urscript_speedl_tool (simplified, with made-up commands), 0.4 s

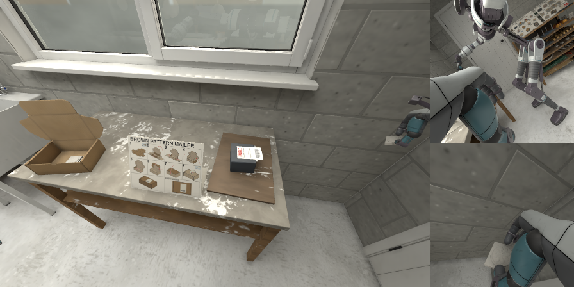R 727 395 446, 0 100 0, 67 0 74, 32, tips 24 21 137, 25 91 135, 9 55 79. L -639 480 104, 37 93 -8, -91 37 20, 70, tips 21 -13 153, 30 -104 155, 6 -104 155. Base. Head -4 43. Camera 1359, 0 68 73, 100 0 0

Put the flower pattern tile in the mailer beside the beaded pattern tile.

right: speedl(in_tool([0.000, 0.000, 0.000, 0.00, 0.00, 0.00]), a=5)
right: rq_move(220)
right: set_thumb([0.000, 0.000, 0.000])
right: set_index([0.000, 0.000, 0.000])
right: set_middle([0.000, 0.000, 0.000])
left: speedl(in_tool([0.000, 0.000, 0.000, 0.00, 0.00, 0.00]), a=5)
left: rq_move(104)
left: set_thumb([0.000, 0.000, 0.000])
left: set_index([0.000, 0.000, 0.000])
left: set_middle([0.000, 0.000, 0.000])
set_base([0.006, 0.140, 0.004])
set_head([0.00, 0.00])
